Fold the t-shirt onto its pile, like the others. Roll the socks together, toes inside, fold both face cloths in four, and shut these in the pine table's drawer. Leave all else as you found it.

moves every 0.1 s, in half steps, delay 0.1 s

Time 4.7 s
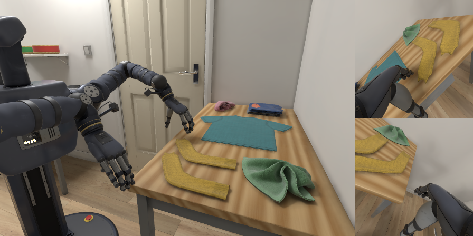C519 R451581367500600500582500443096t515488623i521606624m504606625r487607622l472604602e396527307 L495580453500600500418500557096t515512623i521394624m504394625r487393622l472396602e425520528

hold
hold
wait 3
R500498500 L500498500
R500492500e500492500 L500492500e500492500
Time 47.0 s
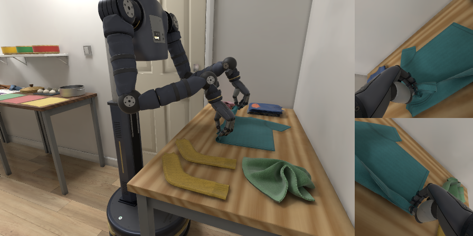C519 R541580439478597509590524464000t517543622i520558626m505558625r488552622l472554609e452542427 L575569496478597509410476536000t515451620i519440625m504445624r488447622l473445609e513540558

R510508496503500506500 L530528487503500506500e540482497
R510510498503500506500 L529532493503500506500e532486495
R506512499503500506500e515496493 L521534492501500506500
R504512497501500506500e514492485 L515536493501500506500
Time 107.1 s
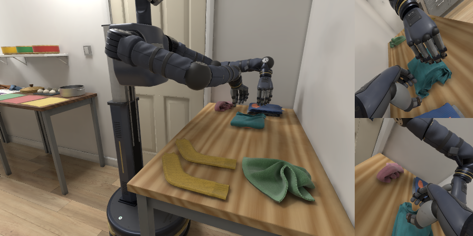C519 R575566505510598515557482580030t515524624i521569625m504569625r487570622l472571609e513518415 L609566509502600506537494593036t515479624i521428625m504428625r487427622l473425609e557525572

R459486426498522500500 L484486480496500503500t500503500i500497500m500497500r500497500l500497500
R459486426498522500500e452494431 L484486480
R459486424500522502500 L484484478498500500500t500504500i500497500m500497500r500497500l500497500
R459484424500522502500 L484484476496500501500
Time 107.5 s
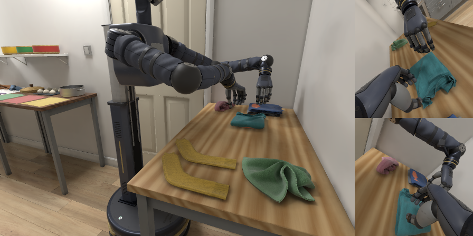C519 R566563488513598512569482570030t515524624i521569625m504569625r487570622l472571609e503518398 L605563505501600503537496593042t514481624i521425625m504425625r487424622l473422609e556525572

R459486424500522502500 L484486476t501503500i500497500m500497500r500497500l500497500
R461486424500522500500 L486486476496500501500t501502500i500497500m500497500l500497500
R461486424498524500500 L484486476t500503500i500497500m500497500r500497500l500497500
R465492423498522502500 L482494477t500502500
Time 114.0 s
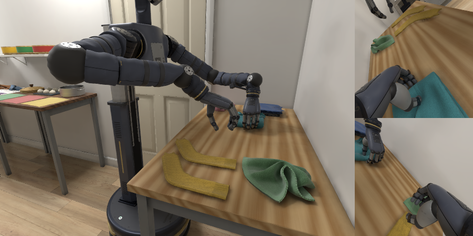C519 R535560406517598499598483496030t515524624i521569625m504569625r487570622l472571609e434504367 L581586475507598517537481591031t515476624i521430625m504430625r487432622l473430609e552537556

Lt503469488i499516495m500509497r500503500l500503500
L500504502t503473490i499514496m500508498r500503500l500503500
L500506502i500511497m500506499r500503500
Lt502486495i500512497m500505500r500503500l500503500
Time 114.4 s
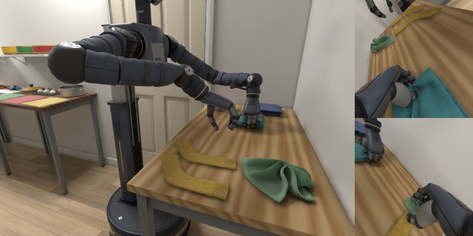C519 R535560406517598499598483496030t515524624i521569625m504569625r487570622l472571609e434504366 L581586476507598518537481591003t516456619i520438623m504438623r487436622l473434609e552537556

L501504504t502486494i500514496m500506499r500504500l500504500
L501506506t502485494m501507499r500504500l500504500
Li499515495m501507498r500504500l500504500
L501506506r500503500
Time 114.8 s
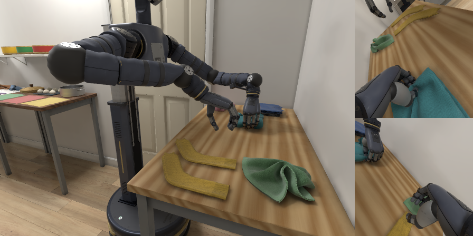C519 R535560406517598499598483496030t515524624i521569625m504569625r487570622l472571609e434504366 L581587476507598517537481591002t516456620i521438624m504440624r487440622l473438609e552537557

L503508508t502483492i500517494m500508497r500503500l499503500
R502500502 Lt502482491i500518494
L503506506m500508497r500502500
L503506508t502481491m500508497l500501500
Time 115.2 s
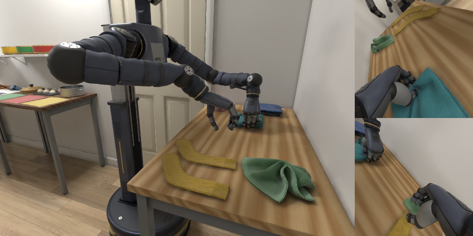C519 R535560406517598499598483496030t515524624i521569625m504569625r487570622l472571609e434504366 L581586476507598517537481591002t516456620i521438625m504440624r487443622l472442609e552537557

Li499518494m500508497r500502500
L501508506t502480490i499518493m501508497l500501500
L501506506i499519493m501509497l500502500
Lt503479490r500502500
hold
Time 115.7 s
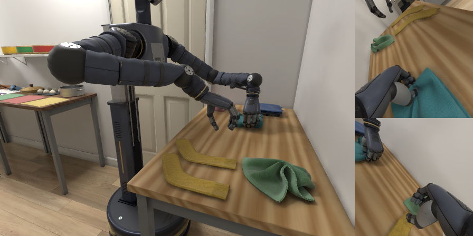C519 R535560406517598499598483496030t515524624i521569625m504569625r487570622l472571609e434504366 L582586477507598517537481591001t516456620i520439625m504441625r487445622l472443609e552537558

Li501520493m500509496
Lt503478489l500501500
Lm501510496r500501499
Li497520492r500502499l500501500
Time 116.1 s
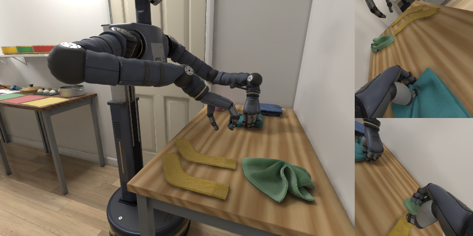C519 R535560406517598499598483496030t515524624i521569625m504569625r487570622l472571609e434504366 L582586477507598517537481591000t517456621i523439626m503442625r487446622l472444609e552537558

R500500500 Ll500501500
L501508504t502477489
Li500521492m500509496
L502500500500500500500
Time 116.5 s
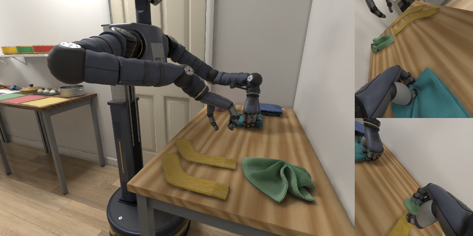C519 R535560406517598499598483496030t515524624i521569625m504569625r487570622l472571609e434504366 L582586477507598517537481591000t516456621i519439626m504443625r487447621l472445609e552537558

L502498502m500510496l500501500
L501496506t502477488r500501500
L501492506t502476488i498522491
L501488504r500502500l500501500
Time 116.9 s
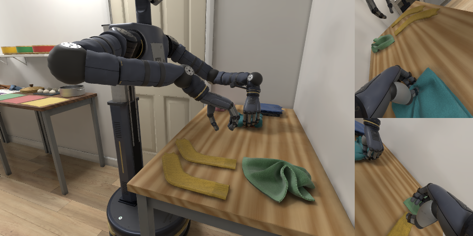C519 R535560406517598499598483496030t515524624i521569625m504569625r487570622l472571609e434504366 L582585478507598517537481591000t517456621i522439626m503444625r487448621l472446609e552537558

L500486502m501509496
L500484502
L503478504
L503472506
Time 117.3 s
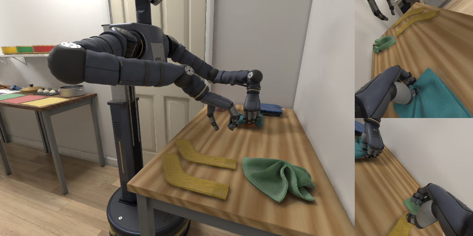C519 R535560406517598499598483496030t515524624i521569625m504569625r487570622l472571609e434504366 L582582478507598517537481591000t517456622i522439626m504444625r487449621l472447609e553536559

L503468506500500502500
L503468508
L503470508498498500500
L503470508
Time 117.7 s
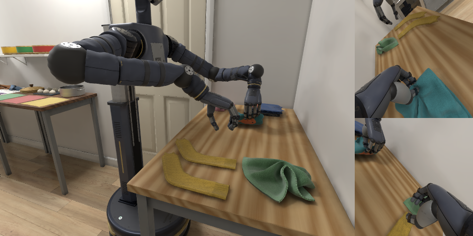C519 R535560406517598499598483496030t515524624i521569625m504569625r487570622l472571609e434504366 L583575480506598517537482591000t517456622i522439626m504444625r487449621l472447609e554534560

L504468510498500502500
L504466513
L505466515498500500500
L507466515496500501500
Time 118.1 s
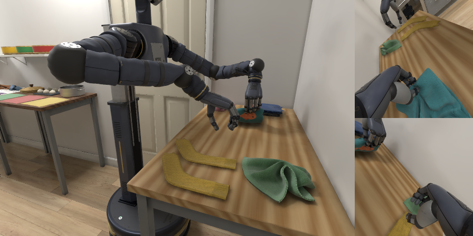C519 R535560406517598499598483496030t515524624i521569625m504569625r487570622l472571609e434504366 L584568482505599516536483592000t517456622i522439626m504444625r487449621l472447609e555531562

L507466515
L504468513498500502500i498523491
L503480508
hold
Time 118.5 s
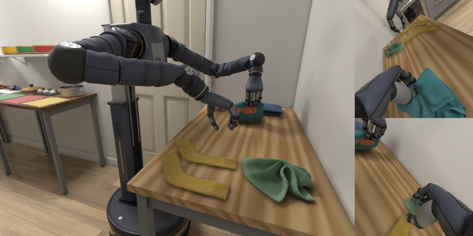C519 R535560406517598499598483496030t515524624i521569625m504569625r487570622l472571609e434504366 L585561485505599513536486592000t517456622i521439626m504444625r487449621l472447609e556529565

L500500500m501510496l500501500
Lt502475487
hold
Li500523491m501510495
Lr500501500
hold
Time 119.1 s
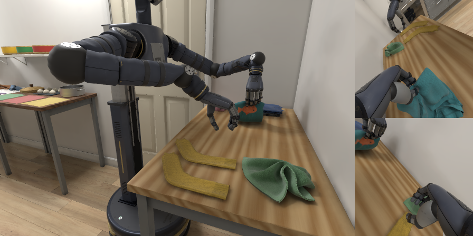C519 R535560406517598499598483496030t515524624i521569625m504569625r487570622l472571609e434504366 L585561485504599514537486592000t518456622i523440627m504445626r487450621l472448609e556528565

Ll500501500
hold
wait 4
L497512492502500498500
L493526485505502495500
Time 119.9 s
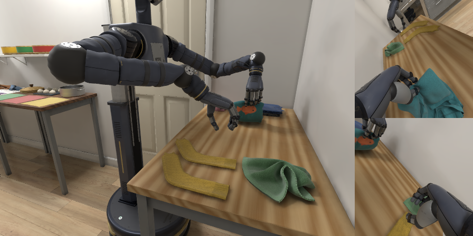C519 R535560406517598499598483496030t515524624i521569625m504569625r487570622l472571609e434504366 L585561485505599514536485592000t519456622i526441627m504446625r487450621l473449609e556528565

L491532481507502495500
L493532481508500497500
L491532481508500497500
L493530483507500495500
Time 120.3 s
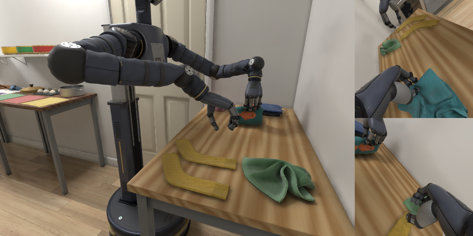C519 R535560406517598499598483496030t515524624i521569625m504569625r487570622l472571609e434504366 L584568481508598519536479591000t518456622i526441626m504446625r487450621l473449609e556530561

L493526483508500497500
L493522485508500497500
L496518487506500497500
L496518489506500497500
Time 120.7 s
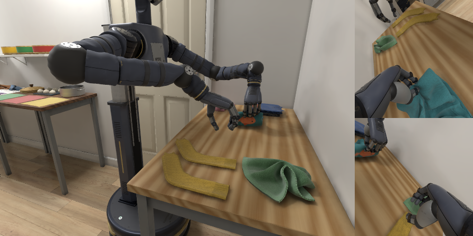C519 R535560406517598499598483496030t515524624i521569625m504569625r487570622l472571609e434504366 L582574477511596525536473589000t518456622i526441626m504446625r487450621l473449609e555532557

L496520489506500497500
L494520487506500497500
L494520487508500497500
L495518485508500497500
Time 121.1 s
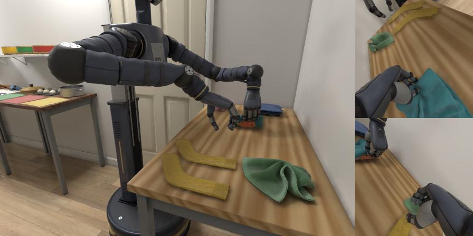C519 R535560406517598499598483496030t515524624i521569625m504569625r487570622l472571609e434504366 L581578475512595529535468588000t518456622i526441626m504446625r487450621l473449609e555532553

L496516487506500499500
L496512487504500499500
L494508487504502497500
L494508487506502497500
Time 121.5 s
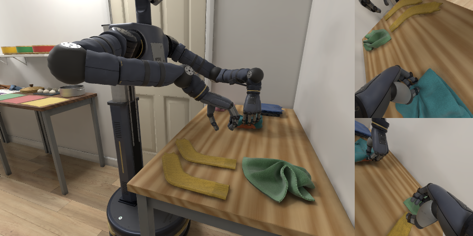C519 R535560406517598499598483496030t515524624i521569625m504569625r487570622l472571609e434504366 L580581472514593533535464587000t518456622i526441626m504446625r487450621l473449609e555533548

L493510485506500497500t501474486
L495510485506500497500
L496508487506500497500
L496508487
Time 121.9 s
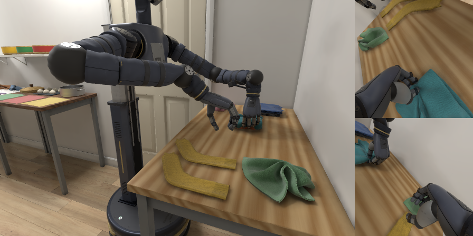C519 R535560406517598499598483496030t515524624i521569625m504569625r487570622l472571609e434504366 L579583469516591537534460585000t518456622i526441626m504446625r487450621l473449609e554533544

L497506492502500500500
hold
hold
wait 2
L500498502
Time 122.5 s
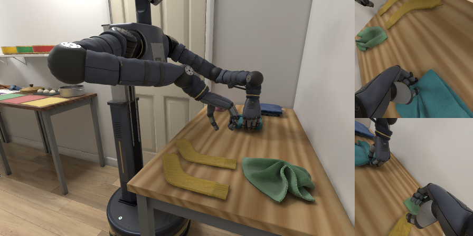C519 R535560406517598499598483496030t515524624i521569625m504569625r487570622l472571609e434504366 L579584468516591538534458584000t518456622i526441626m504446625r487450621l473449609e554533541

L501486504496500503500
L503472508492500503500
L504468510490500504500
L504468511490500504500
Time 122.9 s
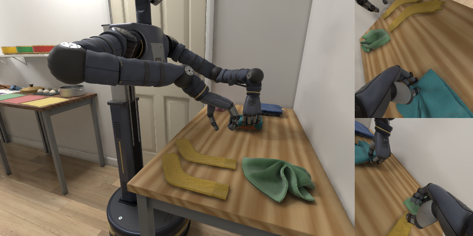C519 R535560406517598499598483496030t515524624i521569625m504569625r487570622l472571609e434504366 L579580468515593535534462586000t518456622i526441626m504446625r487450621l473449609e555532543

L504468510493500505500
L504466510493500505500
L504462513491500506500
L507460517489500504500e507488531
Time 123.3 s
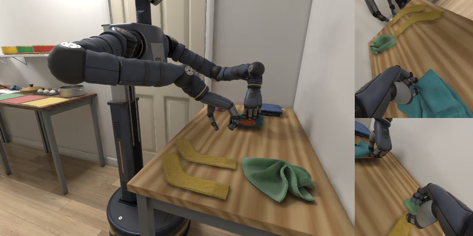C519 R535560406517598499598483496030t515524624i521569625m504569625r487570622l472571609e434504366 L580573470512595529536469588000t518456622i526441626m504446625r487450621l473449609e556531548

L510458521489500504500
L508458521489500506500
L507458519489500506500
L507458519489500504500
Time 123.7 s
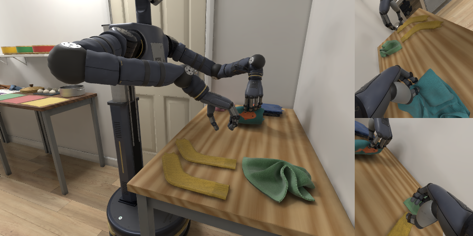C519 R535560406517598499598483496030t515524624i521569625m504569625r487570622l472571609e434504366 L581564474508598520537479591000t518456622i526441626m504446625r487450621l473449609e557529554

L510458523489498504500
L513458528491496506500
L515458530491496506500
L515458528489498504500
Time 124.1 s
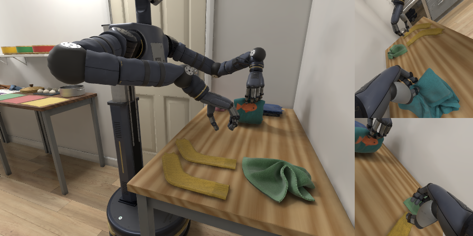C519 R535560406517598499598483496030t515524624i521569625m504569625r487570622l472571609e434504366 L584555480504599512535487593000t518455622i526441627m504446625r487450621l473449609e557527560

L513458528489498504500
L513460530489496504500
L520462531490490504500
L523464530490484504500
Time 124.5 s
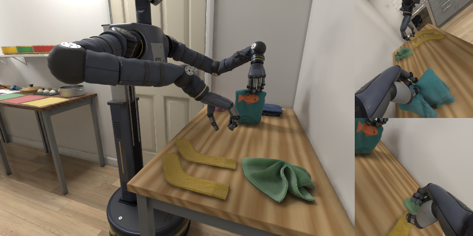C519 R535560406517598499598483496030t515524624i521569625m504569625r487570622l472571609e434504366 L587546486502600503533497594000t518455622i526441627m504446625r487450621l473449609e557525566

L524466532492480503500
L524466532492480503500t501475487
L524466532490480502500
L526468532492480501500i493522491
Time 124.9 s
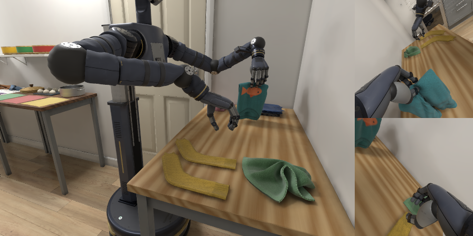C519 R535560406517598499598483496030t515524624i521569625m504569625r487570622l472571609e434504366 L592538492499600496519504598000t518455622i526440627m504446625r487450621l473449609e557523573

L529478529494478501500r500501500
L533486527494476499500
L537490526496474499500i501524490m501510495
L537490526496474499500
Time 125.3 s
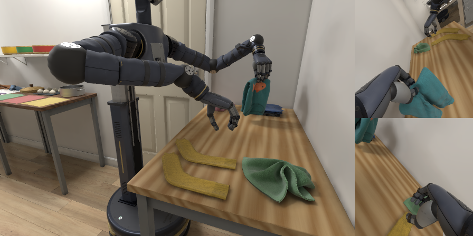C519 R535560406517598499598483496030t515524624i521569625m504569625r487570622l472571609e434504366 L599534499500600491501509600000t518455622i516440626m504446625r487451621l473449609e555522579

L535490527496474499500
L535492527496474499500
L535490527496472499500
L537490526496472499500
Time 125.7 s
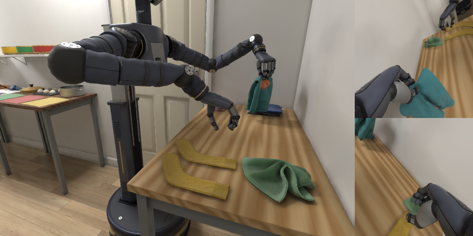C519 R535560406517598499598483496030t515524624i521569625m504569625r487570622l472571609e434504366 L607532504503599488481512597000t518455622i516440626m504446625r487451621l473449609e554522583

L535490527496474499500
L535490527496474499500
L535490527496474499500
L537492526496474499500e495490517
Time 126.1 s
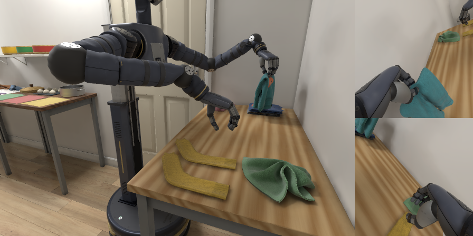C519 R535560406517598499598483496030t515524624i521569625m504569625r487570622l472571609e434504366 L615529510506599486462516591000t518455622i516440626m504446625r487451621l473449609e553521586

L537494524495474497500
L536496520497474496500
L538500518499474496500
L538500518497474496500
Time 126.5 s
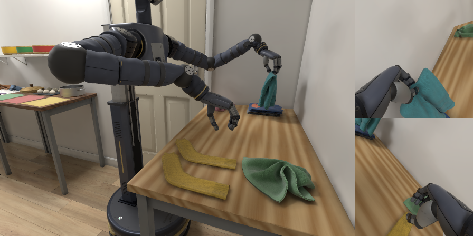C519 R535560406517598499598483496030t515524624i521569625m504569625r487570622l472571609e434504366 L624528515511598485445519581000t518455622i516440626m504446625r487451621l473449609e552519589

L538500518498474498500
L538500520498474498500
L538500518497474496500
L538500518499474496500
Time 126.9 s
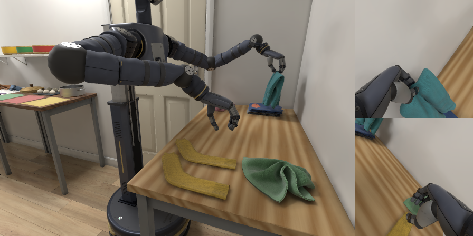C519 R535560406517598499598483496030t515524624i521569625m504569625r487570622l472571609e434504366 L632529519515598485430521568000t518454622i516440626m504447625r487451621l473449609e552519589

L536498518499474496500
L538498518497474496500
L538500518497474496500
L538500518497474496500
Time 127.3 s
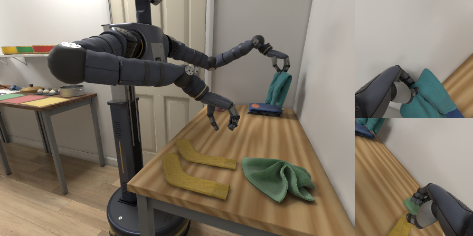C519 R535560406517598499598483496030t515524624i521569625m504569625r487570622l472571609e434504366 L641529523520597488419524553000t518454622i516440626m504447625r487451621l473449609e553519587

L538500518497474496500
L533498517500476498500
L520498511500484498500
hold
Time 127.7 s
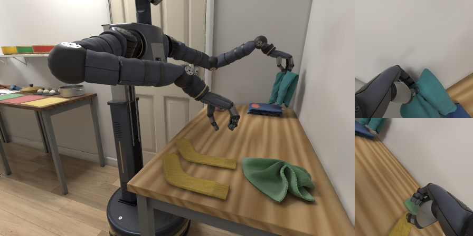C519 R535560406517598499598483496030t515524624i521569625m504569625r487570622l472571609e434504366 L649528527524597490411526537000t518454622i516440626m504447625r487451621l473449609e555518584

hold
hold
hold
L500500500
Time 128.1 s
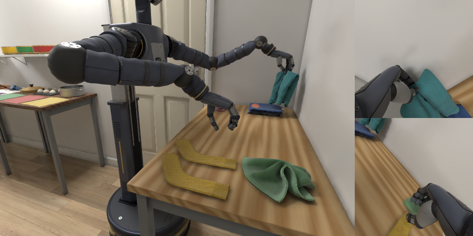C519 R535560406517598499598483496030t515524624i521569625m504569625r487570622l472571609e434504366 L649529527525596490411526536000t518454622i516440626m504447625r487451621l473449609e555519584

hold
hold
hold
hold
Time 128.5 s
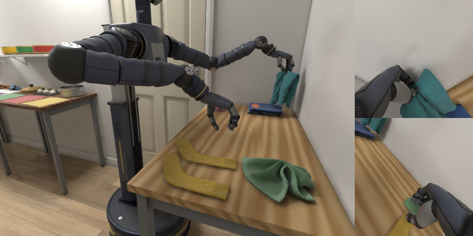C519 R535560406517598499598483496030t515524624i521569625m504569625r487570622l472571609e434504366 L649529527524596490411526536000t518454622i516440626m504447625r487451621l473449609e555519584

hold
hold
hold
hold
